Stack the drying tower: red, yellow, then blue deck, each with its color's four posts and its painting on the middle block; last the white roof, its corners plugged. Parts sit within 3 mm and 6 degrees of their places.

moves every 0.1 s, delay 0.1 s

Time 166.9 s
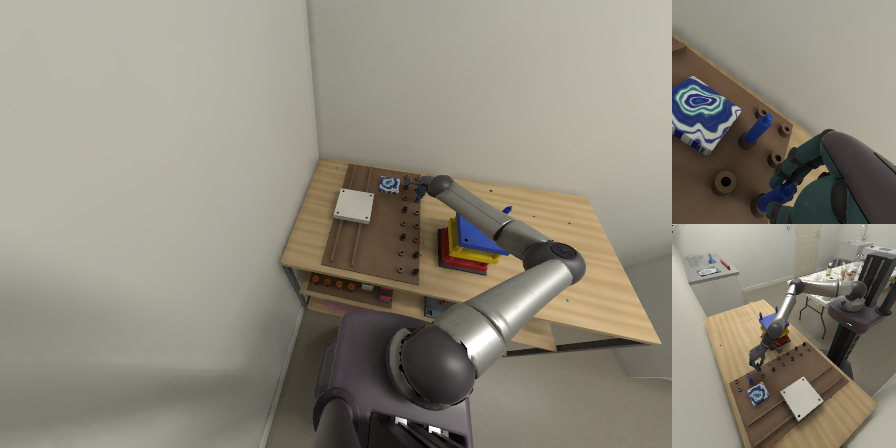C557 R592687409502599510526490596010t515534624i524558625m506559626r490540564l479539558e619616297

R501470494t501508498i499495499m500494498r500500497
R502460484500501500500r500500497l500500498e507475485
R504455471500502500500r500500497l500500498e512472473
R506456458500503500500t501511497l500500498e515471463
R508458451500503500500t501512496i499495498m499494497r500501497l500501498e515472457
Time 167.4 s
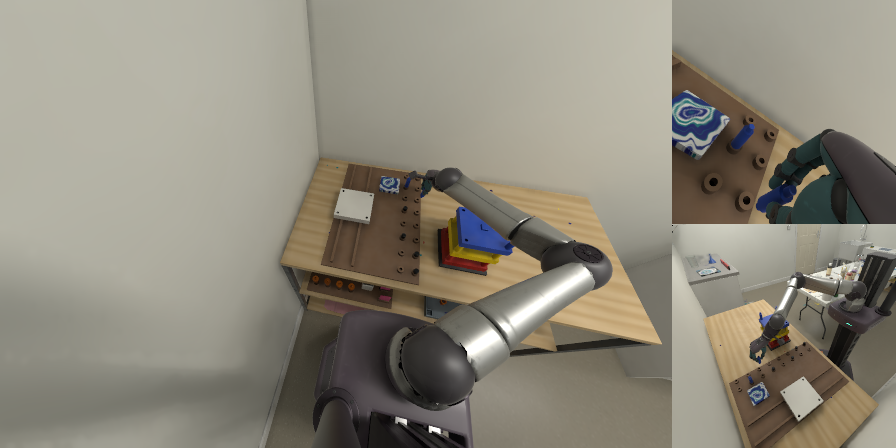C557 R593674404503599511527489596010t515533625i524557626m507559626r490540560l479539554e621608293

R508461447499503500500t501513496l500501498e514472453
R508462447499503500500e511473452
R508462447499503500500i498494498r499501499l500501499e508472450
R508463446500504500500e505472447
R509463446e502473444
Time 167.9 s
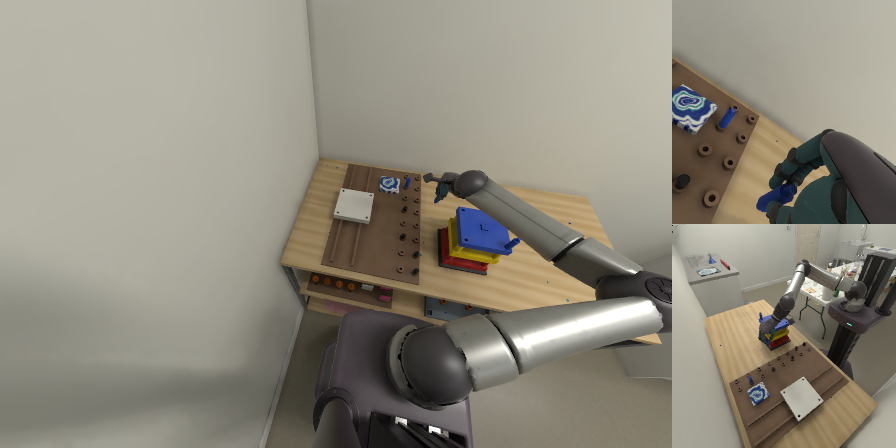C557 R597657382503599510531489594010t515533624i524558625m506559625r490541557l478541552e626596273

R509465445499504500500t500512497r500502499l500501499e499475443
R509467444499503500500e496478441
R509471442499504500500e493482439
R509475440500504500500e490486435
R509481439500504500500e487492433
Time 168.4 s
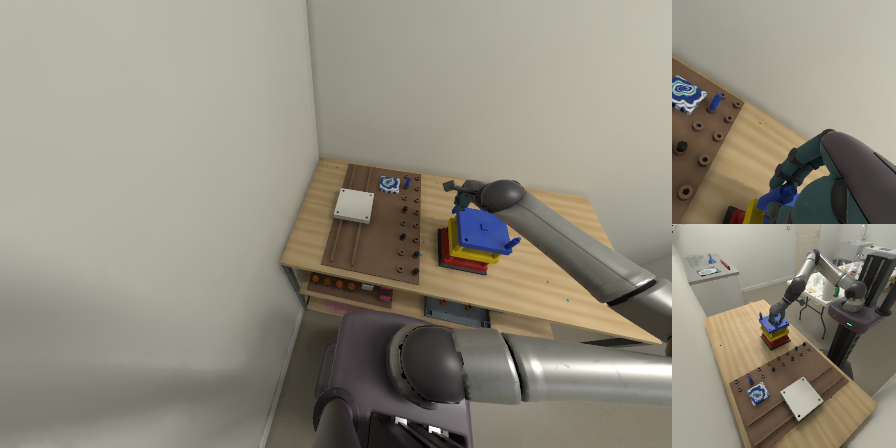C557 R601643359504599510536489593010t515533625i523557625m506558625r490543556l478542551e626586249

R509488439500504500500e485499432
R508499448e486505442
R506511463e490508461
R503515480499501501500
R501512491
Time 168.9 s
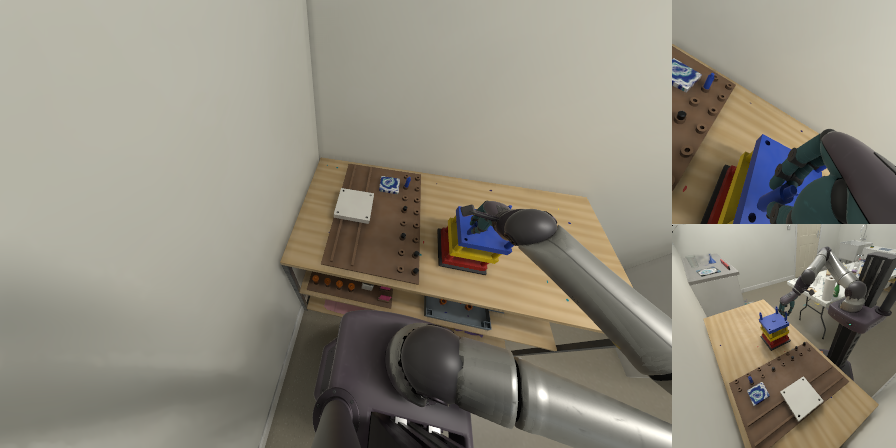C557 R604642338505599510540489591010t515533625i523557625m506558625r490543556l478542551e621585224

hold
hold
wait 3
R499500501
hold
hold
